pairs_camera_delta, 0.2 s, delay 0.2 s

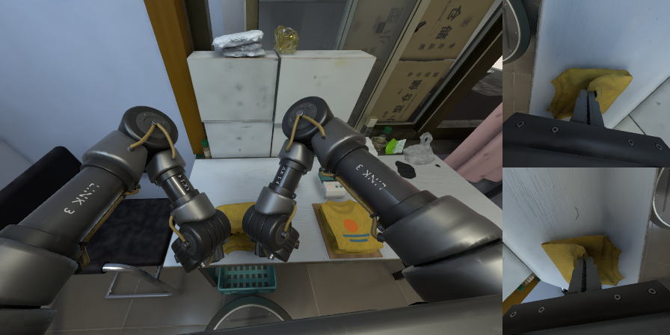R 12 232 596, -28 28 92, -1 96 -29, 4. L -102 240 588, 16 25 96, -22 -94 28, 2. Base. Camera 649, 0 -70 -71

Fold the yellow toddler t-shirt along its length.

R: position x=-1 y=+14 z=+8 rotation rx=+1.3 ry=+0.3 rz=-0.3 grip=-4 | L: position x=+1 y=+10 z=+5 rotation rx=+1.1 ry=-0.2 rz=-0.2 grip=-2 | base forward=+0 left=+0 turn_left=+0.0
